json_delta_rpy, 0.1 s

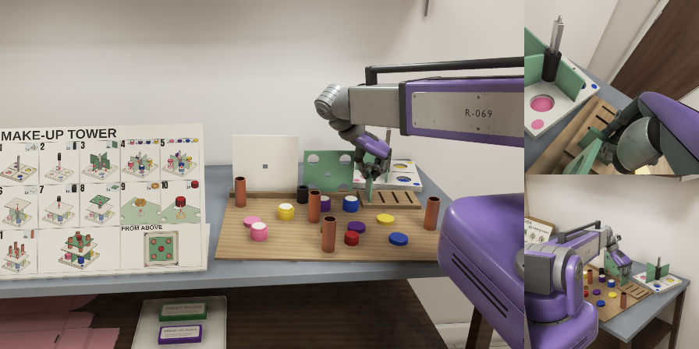R 630 104 83, 12 -2 -99, -14 -99 0, 1, tips 15 39 121, 23 56 121, 6 55 122, -8 31 77, -18 32 69. Base. Camera -376 524 538, 91 -13 -39, -14 -99 -1

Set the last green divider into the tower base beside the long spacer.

{"arm": {"position": {"x": -0.5, "y": 0.3, "z": 3.0}, "grip": 0.00, "index": {"index_x": 0.1, "index_y": -1.1, "index_z": -0.1}, "ring": {"ring_x": 0.1, "ring_y": -0.5, "ring_z": -1.2}, "little": {"little_x": 0.5, "little_y": -0.3, "little_z": -1.3}}}
